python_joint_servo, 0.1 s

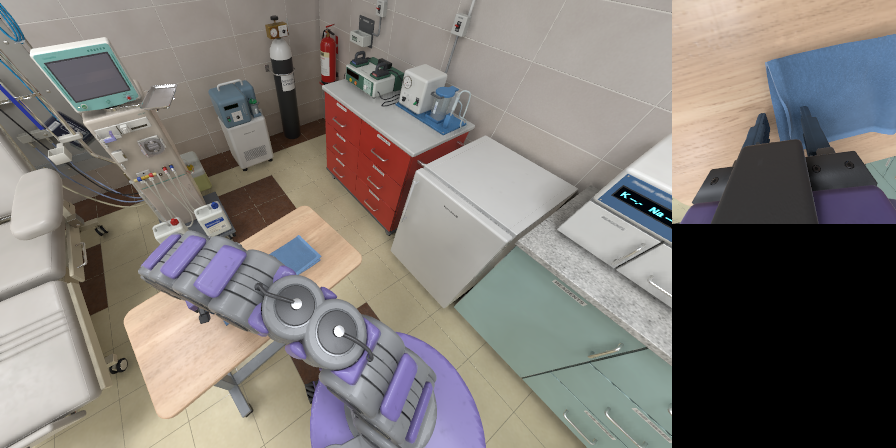R joints -35 24 -5 17 -4 15 31, 492 365 877, 3 -11 -99, 27 -96 11, 46. Torso joints 206. Base. Head -22 52. Camera 44 118 1747, 57 -23 -79, -38 -93 0
arm.servo_j([-0.618, 0.415, -0.085, 0.292, -0.065, 0.257, 0.546])
arm.gripper.move(0.046)
torso.move(0.206)
base.move(0.000, 0.000, 0.000)
head.move(-0.386, 0.911)

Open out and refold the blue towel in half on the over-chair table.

arm.servo_j([-0.612, 0.425, -0.086, 0.290, -0.070, 0.250, 0.558])
arm.gripper.move(0.038)
